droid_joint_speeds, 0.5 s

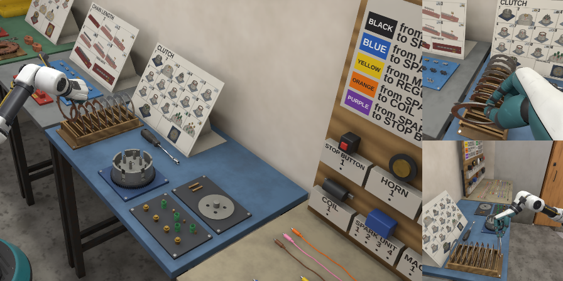R joints 6 41 121 57 -70 41, 472 -253 1050, 5 59 -80, 100 -9 -1, 0, tips 15 40 124, 17 54 126, 6 45 62, -10 43 56, -22 42 51. Torso joints 432. Base. Camera -190 -1542 1852, 61 56 -57, 71 -70 7

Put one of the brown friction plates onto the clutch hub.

[0.88, -0.46, -0.58, -0.27, -1.17, -0.71, 1.00, 0.000, 0.000, 0.000, 0.000, 0.000, 0.000, 0.000, 0.000, 0.000, 0.000, 0.000, 0.000, 0.000, 0.000, 0.000, 0.000, 0.000, 0.000, 0.000]
